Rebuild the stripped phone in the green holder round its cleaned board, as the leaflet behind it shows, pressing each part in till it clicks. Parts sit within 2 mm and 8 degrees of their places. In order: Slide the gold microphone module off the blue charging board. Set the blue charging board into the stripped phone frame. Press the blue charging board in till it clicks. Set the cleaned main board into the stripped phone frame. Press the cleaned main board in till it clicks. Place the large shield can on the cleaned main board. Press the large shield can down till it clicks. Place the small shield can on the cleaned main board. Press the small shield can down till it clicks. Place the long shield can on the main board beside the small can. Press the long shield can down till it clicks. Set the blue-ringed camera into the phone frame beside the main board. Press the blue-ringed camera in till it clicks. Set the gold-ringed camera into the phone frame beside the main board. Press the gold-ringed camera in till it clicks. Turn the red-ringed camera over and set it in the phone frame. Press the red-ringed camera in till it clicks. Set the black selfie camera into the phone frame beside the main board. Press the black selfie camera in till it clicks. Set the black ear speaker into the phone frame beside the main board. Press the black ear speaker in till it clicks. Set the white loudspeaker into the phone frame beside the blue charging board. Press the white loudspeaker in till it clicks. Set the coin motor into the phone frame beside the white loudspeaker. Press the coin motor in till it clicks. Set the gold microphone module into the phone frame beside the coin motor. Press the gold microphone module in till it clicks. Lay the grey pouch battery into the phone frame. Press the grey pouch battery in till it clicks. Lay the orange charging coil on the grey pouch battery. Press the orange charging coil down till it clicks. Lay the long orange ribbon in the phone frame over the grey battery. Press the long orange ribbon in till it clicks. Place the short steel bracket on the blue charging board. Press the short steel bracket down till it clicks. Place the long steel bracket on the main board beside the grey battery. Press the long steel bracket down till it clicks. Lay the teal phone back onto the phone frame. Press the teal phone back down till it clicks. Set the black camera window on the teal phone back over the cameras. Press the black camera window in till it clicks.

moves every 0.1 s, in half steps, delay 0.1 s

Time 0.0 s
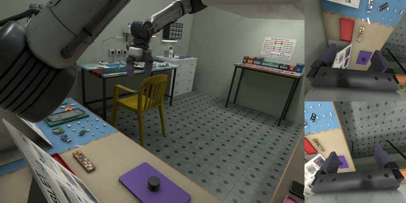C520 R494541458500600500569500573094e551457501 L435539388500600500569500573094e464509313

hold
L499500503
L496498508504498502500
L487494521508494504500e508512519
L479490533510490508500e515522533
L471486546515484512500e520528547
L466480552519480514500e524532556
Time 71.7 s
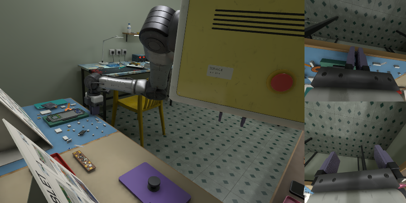C520 R612595465500600500592500461094e673511426 L435606482500600500572500431008e515557466

L497504499
hold
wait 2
L496502501
L496498501499500503500
L493496497489500512500
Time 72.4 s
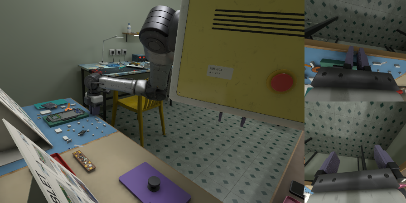C520 R612595465500600500592500461094e673511426 L435606482500600500572500431013e515557466

L492492496479498522500
L494492495474498525500e522508490
L493492493472498526500e519508489
L493494493472500526500
L494494495474500525500
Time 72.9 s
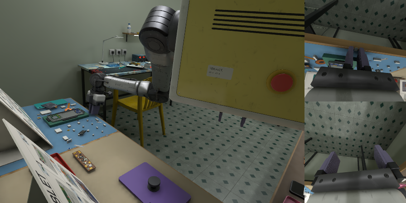C520 R612595465500600500592500461094e673511426 L433605481481596480573500432014e520560463

L498500497484500516500
L499506498
hold
L500504500500498500500
L500504500500498500494
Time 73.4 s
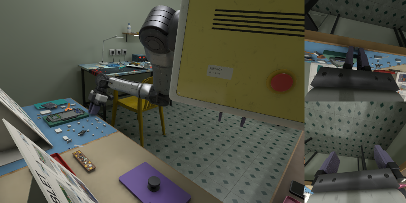C520 R612595465500600500592500461094e673511426 L433605480472591471573500432014e521562461

hold
hold
hold
hold
hold
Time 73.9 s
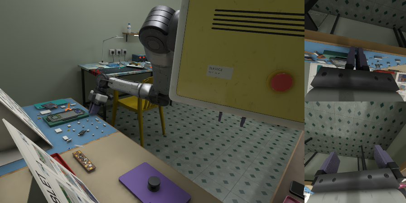C520 R612595465500600500592500461094e673511426 L433605480472591470573500432007e521562461

L501486497500500500497
L497470495500496500500
L479456487500478500500
L459452479500456500500
L448462473500442500500
